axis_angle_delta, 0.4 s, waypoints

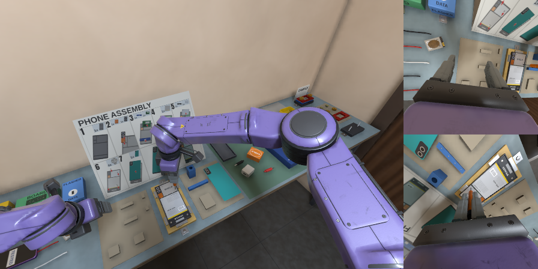R 542 -15 896, 0 0 -100, -95 30 0, 11. L 456 224 909, 49 -3 -87, 22 -96 15, 70. Base. Camera 132 -19 1449, 73 -17 -66, -22 -97 0

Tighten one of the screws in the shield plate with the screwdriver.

right position: 0.3 0.1 0.0; rotation: 0.00 0.00 1.00 58.4; gripper: 0.0
left position: 0.0 0.0 0.0; rotation: -0.89 0.42 0.17 0.1
base: 0.0 0.0 0.0
